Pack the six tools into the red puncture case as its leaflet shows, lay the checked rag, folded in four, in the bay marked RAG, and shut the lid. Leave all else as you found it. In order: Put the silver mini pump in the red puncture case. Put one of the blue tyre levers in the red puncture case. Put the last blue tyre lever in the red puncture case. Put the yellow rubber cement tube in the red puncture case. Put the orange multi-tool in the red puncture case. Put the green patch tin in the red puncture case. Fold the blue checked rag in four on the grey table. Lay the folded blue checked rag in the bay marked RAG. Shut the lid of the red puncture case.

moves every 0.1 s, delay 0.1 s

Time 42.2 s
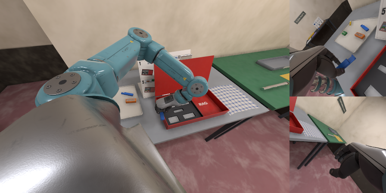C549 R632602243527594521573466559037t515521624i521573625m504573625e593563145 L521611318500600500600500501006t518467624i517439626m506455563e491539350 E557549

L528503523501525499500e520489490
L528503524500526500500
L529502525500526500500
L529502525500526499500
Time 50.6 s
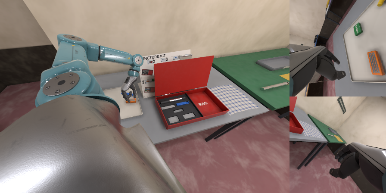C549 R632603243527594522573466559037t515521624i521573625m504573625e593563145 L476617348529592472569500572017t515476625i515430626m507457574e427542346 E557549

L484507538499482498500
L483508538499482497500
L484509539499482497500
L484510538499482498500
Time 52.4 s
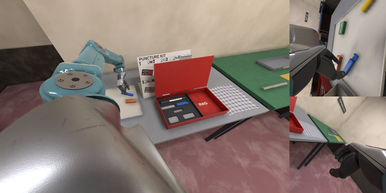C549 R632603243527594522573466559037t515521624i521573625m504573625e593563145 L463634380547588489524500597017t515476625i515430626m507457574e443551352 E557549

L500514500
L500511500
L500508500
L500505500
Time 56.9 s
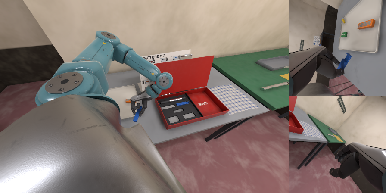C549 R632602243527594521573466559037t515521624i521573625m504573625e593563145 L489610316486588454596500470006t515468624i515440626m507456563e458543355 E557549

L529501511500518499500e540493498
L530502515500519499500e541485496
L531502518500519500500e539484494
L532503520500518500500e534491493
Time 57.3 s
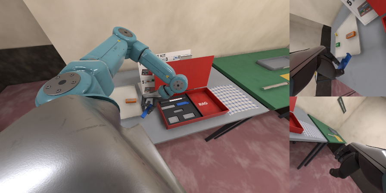C549 R632602243527594521573466559037t515521624i521573625m504573625e593563145 L501611321474587459584500445006t515468624i515440626m507456563e475540355 E557549

L533503521500518499500e530494492
L533504522501519499500e531491490
L533504522501519499500e530492489
L533505522500519499500e527496489
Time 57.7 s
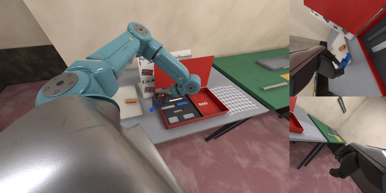C549 R632602243527594521573466559037t515521624i521573625m504573625e593563145 L514612331464588468565500424006t515468624i515440626m507456563e489536351 E557549

L533505523500519500500e522500490
L532506522501519500500e520502490
L532509521501518499500
L529516519500516499500
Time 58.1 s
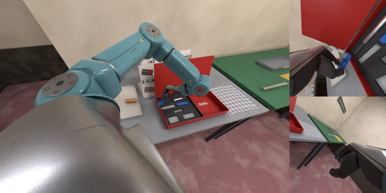C549 R632602243527594521573466559037t515521624i521573625m504573625e593563145 L530615342455588481539500408006t515468624i515440626m507456563e502536346 E557549

L523526515500513499500
L514532510500509499500
L506534504
L501530500
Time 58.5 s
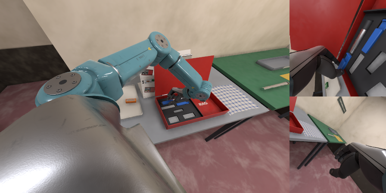C549 R632602243527594521573466559037t515521624i521573625m504573625e593563145 L537626347453587487527500404006t515468624i515440626m507456563e506541343 E557549

L499523499
L499513500
L500506500
hold
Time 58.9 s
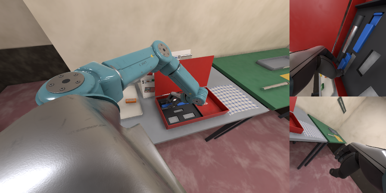C549 R632602243527594521573466559037t515521624i521573625m504573625e593563145 L537634347454588487527500404006t515468624i515440626m507456563e508547341 E557549

hold
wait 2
L500502500501501500500
L500505500
L500506499501500500500
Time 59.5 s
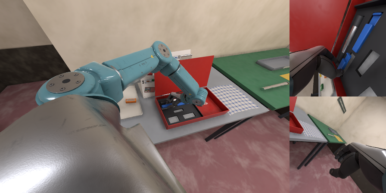C549 R632602243527594521573466559037t515521624i521573625m504573625e593563145 L537635347454588488526500403006t515468624i515440626m507456563e509548340 E557549

L500506500
L500505500
L500503500
hold
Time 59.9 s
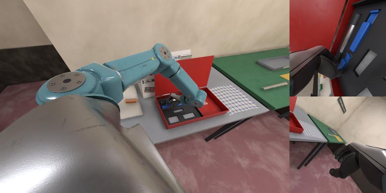C549 R632602243527594521573466559037t515521624i521573625m504573625e593563145 L537637347454588488526501403006t515468624i515440626m507456563e509549340 E557549

L501501500
hold
L500500500
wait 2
Lt502489497i502511497
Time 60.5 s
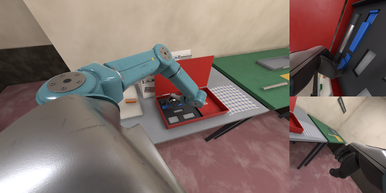C549 R632602243527594521573466559037t515521624i521573625m504573625e593563145 L537637347454588488526501403006t515468624i515440626m507456563e509550340 E557549

L500500499t500499500i500501500
Lt500501500i500499500
L501497499t500502500i500499500
L500487499i500498499
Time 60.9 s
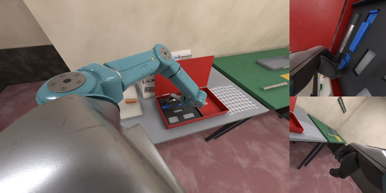C549 R632602243527594521573466559037t515521624i521573625m504573625e593563145 L537637347454588488526501403009t515470625i515438626m507456563e509550340 E557549

L500474500t500502500i500498500
L498460500t500507499i499491499m500500503
L493453500500498500500t501512500i500487500m500501504
L476460501500494500500t501516500i500484500m500501508
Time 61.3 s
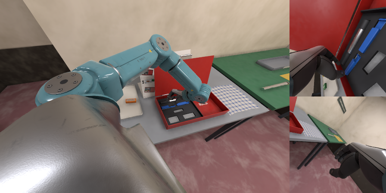C549 R632602243527594522573466559037t515521624i521573625m504573625e593563145 L536622346455588488527501404019t515477624i515429626m507456565e505540343 E557549

L459473502500489500500t500517500i500484500m499501507
L448483503500487501500t500518500i500483500m499500506
L445488503499486501500i500487500m500500504
L444492502499485501500
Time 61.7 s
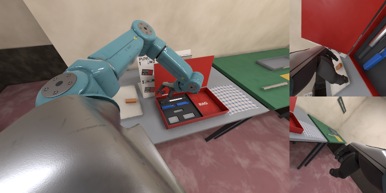C549 R632602243527594522573466559037t515521624i521573625m504573625e593563145 L519613347457588482541501409047t515496625i515411626m506457572e493534350 E557549

L444494503500485501500
L443495504500486501500
L444496505499487501500
L444499507499488501500
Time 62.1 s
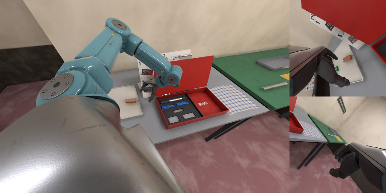C549 R632602243526594522573466559037t515521624i521573625m504573625e593563145 L495610348462588473559501419054t515500625i515406626m507457574e469533355 E557549

L445500510500489501500
L445501512500491501500
L449503512500492500500
L465503509500495500500
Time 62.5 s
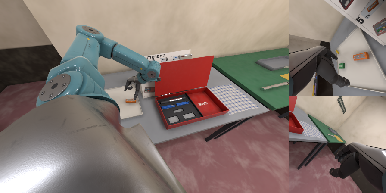C549 R632602243526594522573466559037t515521624i521573625m504573625e593563145 L471610352467588466571500429054t515500625i515406626m507457574e443538352 E557549

L482501505500498501500
L492500503500499501500
L493501503
L493501504501499500500
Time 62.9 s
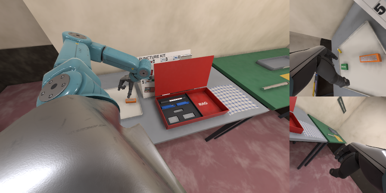C549 R632603243526594522573466559037t515521624i521573625m504573625e593563145 L463611354468588465574500432054t515500625i515406626m507457574e431541348 E557549

L493501503
L494502502500499500500
L494503501499499500500
L493502502
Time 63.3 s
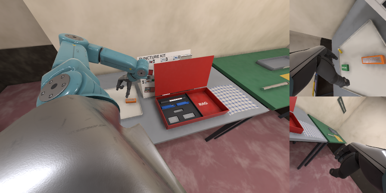C549 R632602243527594522573466559037t515521624i521573625m504573625e593563145 L461612355468588465575500433054t515500625i515406626m507457574e428542346 E557549

L491500504
L490499504501499500500e492500497
L491500503e494498498
L492501503500499500500e495499498
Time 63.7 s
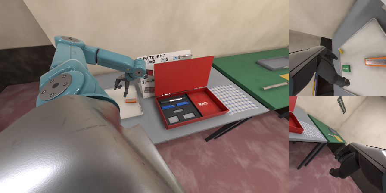C549 R632603243527594522573466559037t515521624i521573625m504573625e593564145 L457612357469588464575500434054t515500625i515406626m507457574e425543345 E557549

L483503507500499500500e488501493
L466506515500498500500e477501485
L453509521500497500500
L450510524
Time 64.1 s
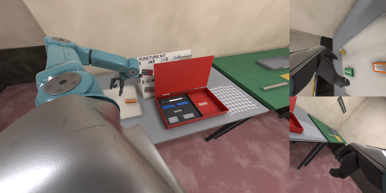C549 R632603243526594521573466559037t515521624i521573625m504573625e593563145 L446614361469588463577500436054t515500625i515406626m507457574e419543341 E557549

L451511526500498500500
L452512526
L453513525501499500500
L455514524501499500500e493500493
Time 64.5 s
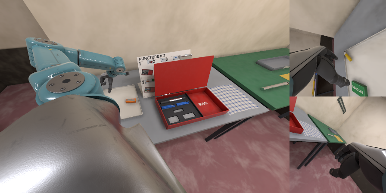C549 R632602243527594522573466559037t515521624i521573625m504573625e593563145 L425619372471588462579500439054t515500625i515406626m507457574e411541333 E557549

L464518519e498503498
L478524512e505505506
L491525506501500500500
L497520502
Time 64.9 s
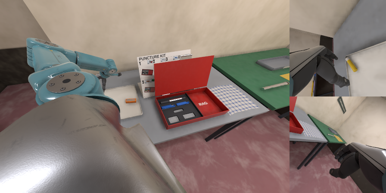C549 R632602243527594522573466559037t515521624i521573625m504573625e593563145 L412627379471588462580500440054t515500625i515406626m507457574e410542333 E557549

L500513500
hold
hold
hold
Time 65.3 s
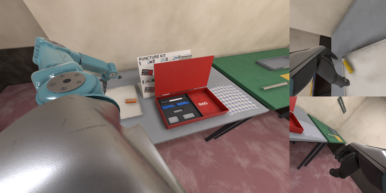C549 R632603243527594521573466559037t515521624i521573625m504573625e593563145 L412632379471588462580500440054t515500625i515406626m507457574e413543335 E557549

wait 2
L496506502
L492512503500499500500
L492514503e510499511
L495513502e511498511
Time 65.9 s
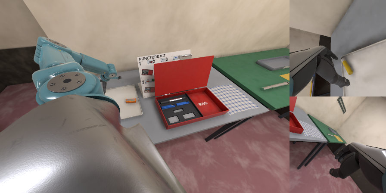C549 R632603243527594522573466559037t515521624i521573625m504573625e593563145 L410634380471588462580500440054t515500625i515406626m507457574e414543337 E557549

L498510501
L500506500500500500500
L501503499
L503502498
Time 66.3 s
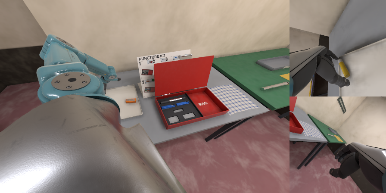C549 R632602243527594521573466559037t515521624i521573625m504573625e593563145 L409639380471588462580500440054t515500625i515406626m507457574e418542340 E557549

L504502497
L504502497
L504503497
L504504497
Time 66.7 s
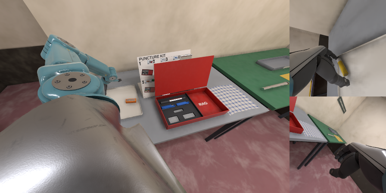C549 R632602243527594521573466559037t515521624i521573625m504573625e593563145 L410639379471588462580500440054t515500625i515406626m507457574e418543340 E557549

L503503498
L501502499
hold
hold
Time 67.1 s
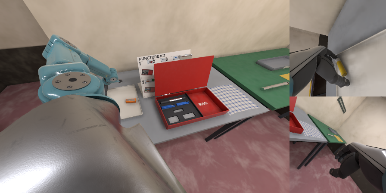C549 R632602243527594521573466559037t515521624i521573625m504573625e593563145 L411641378471588462580500440054t515500625i515406626m507457574e419543341 E557549

hold
Lt500496500i500503500
hold
Lt500496500
Lt500496500i500503500
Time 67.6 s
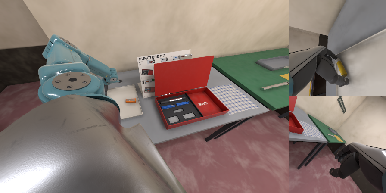C549 R632602243527594521573466559037t515521624i521573625m504573625e593563145 L411641378471588462580500440049t515497625i515409626m507457574e419543341 E557549

Lt500496500
Lt500496500i500503500
Lt500496500i500503500
Lt500496500
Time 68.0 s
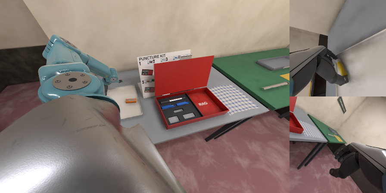C549 R632602243527594521573466559037t515521624i521573625m504573625e593563145 L411641378471588462580500440044t515493625i515411626m507457574e419543341 E557549

Lt500497500
Lt501489500i501510500m500500498
Lt501481498i501518499m500500497
Lt501480498i501520499m500500497
L500493500t501479497i501522498m500500497
Re500500500 L500481500t501479497m500500497e490492493
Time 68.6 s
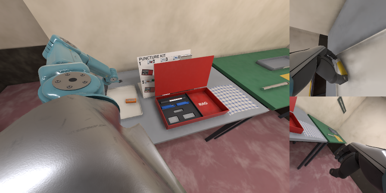C549 R632602243527594521573466559037t515521624i521573625m504573625e593563145 L411641378471588462580500440040t515490625i515413626m507457571e419543341 E557549

L504469498m500500497e485489488
L510460495500501501500i502522498m500500497e481490484
L522461489500502500500
L536470482500503500500m500500497
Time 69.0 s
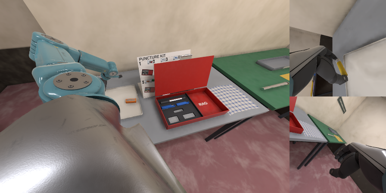C549 R632603243527594522573466559037t515521624i521573625m504573625e593563145 L414627377471588462580501440040t515490624i515413626m507457567e413539336 E557549

L545480478499504500500
L549485476499505500500
L550487475499505500500m500499498
L549489475499504500500
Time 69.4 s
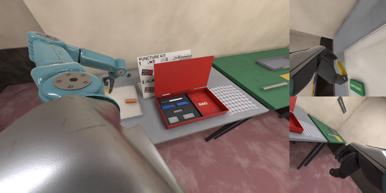C549 R632603243527594521573466559037t515521624i521573625m504573625e593563145 L433618367469588464576500434040t515490624i515413626m507457565e412538335 E557549

L550490476499505500500
L551491476499506500500
L544493480500507500500
L531496487500506500500
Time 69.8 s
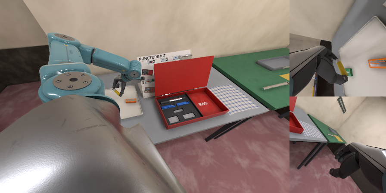C549 R632603243527594521573466559037t515521624i521573625m504573625e593563145 L454614357466588467570500428041t515490624i515413626m507456563e422541343 E557549

L521498491499505500500
L519498492499505500500
L520498492499505500500e517502509
Re501499500 L523497492500506500500e523496510
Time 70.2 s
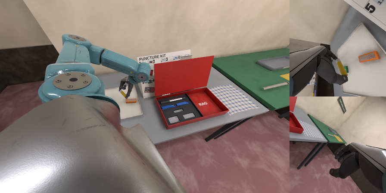C549 R632603243527594521573466559037t515521624i521573625m504573625e593563145 L464613353463588470563500423041t515490624i515413626m507456563e430543347 E557549

L533497489500511500500e535493514
L545495486500517500500
L547496485500519500500
L543498487500519500500
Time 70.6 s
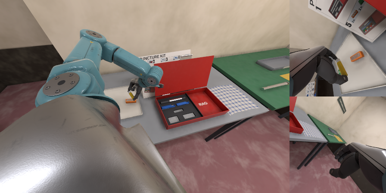C549 R632603243527594521573466559037t515521624i521573625m504573625e593563145 L479611349457588477548500412041t515490624i515413626m507456563e444541353 E557549

L539499489499519500500
L537500491499519499500e538496502
L535500492500519499500e537491500
L532500493500519500500e535490498
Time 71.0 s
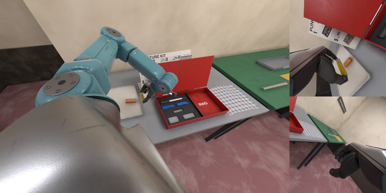C549 R632603243527594521573466559037t515521624i521573625m504573625e593563145 L496611345453588490521500402041t515490624i515413626m507456563e463540355 E557549

L530501494500519500500e530492497
L529501495499519499500e524496496
L528501496499519499500
L527501496500519500500
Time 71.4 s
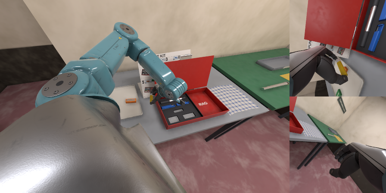C549 R632602243527594521573466559037t515521624i521573625m504573625e593563145 L509611343452588503492500400041t515490624i515413626m507456563e476536354 E557549

L526502496500519500500
L525502497500520499500
L525502497500520499500
L524502497500519500500
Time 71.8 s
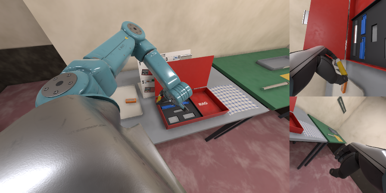C549 R632602243527594521573466559037t515521624i521573625m504573625e593563145 L520612342455588517464500407041t515490624i515413626m507456563e483536353 E557549

L524503497500519500500
L524503497500519500500e505502499
L524503497500519499500
L524503497499519499500
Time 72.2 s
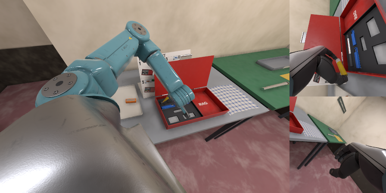C549 R632602243527594521573466559037t515521624i521573625m504573625e593563145 L531613341461587529439500421041t515490624i515413626m507456563e487535352 E557549

L524503497499519500500
L524504498500519500500
L524505498500520499500
L524505498500520499500
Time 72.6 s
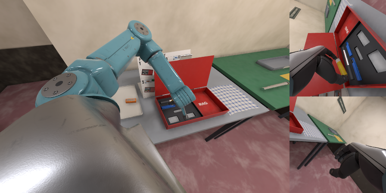C549 R632602243527594521573466559037t515521624i521573625m504573625e593563145 L542614340471588539419500441041t515490624i515413626m507456563e489535351 E557549

L524506497500519500500
L523509498500518500500
L519518498499516500500
L514526499499513499500
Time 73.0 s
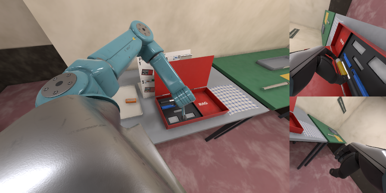C549 R632602243527594521573466559037t515521624i521573625m504573625e593563145 L552618340483588545406499466041t515490624i515413626m507456563e491535351 E557549

L508531499500507499500t500479497m500499499
L502532500
L500526500
L500517500
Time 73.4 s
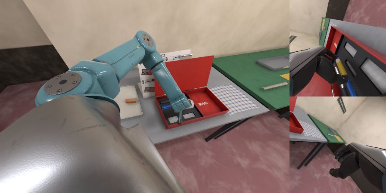C549 R632602243527594521573466559037t515521624i521573625m504573625e593563145 L555631340487588546403500474041t515490624i515413626m507455563e493542350 E557549

L500508500
hold
hold
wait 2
L499502500
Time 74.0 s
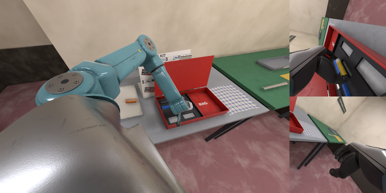C549 R632602243527594522573466559037t515521624i521573625m504573625e593563145 L555634339488588546403500474041t514490624i515413626m507455562e494545349 E557549

L498505499
L498506499
L499506500500499499500
L499505500
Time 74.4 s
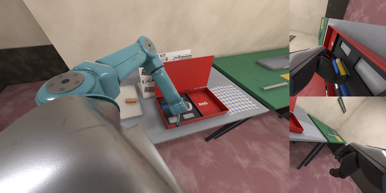C549 R632602243527594521573466559037t515521624i521573625m504573625e593563145 L555636339488588546403500474041t514490624i515413626m507455562e494546349 E557549

hold
L500501500
hold
hold
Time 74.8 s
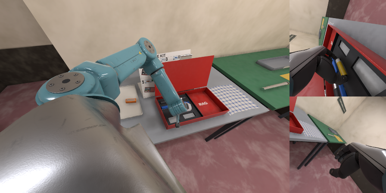C549 R632602243527594521573466559037t515521624i521573625m504573625e593563145 L554637339488588546404501473041t514490624i515413626m507455562e494548349 E557549

hold
Lt501489500i501511500
Lt500499500i500501500
Lt500501500i500499500
Lt500501500i500498500
Lt500502500i500498500
Lt500502500i500498500
Lt500507500i500495500m500501504
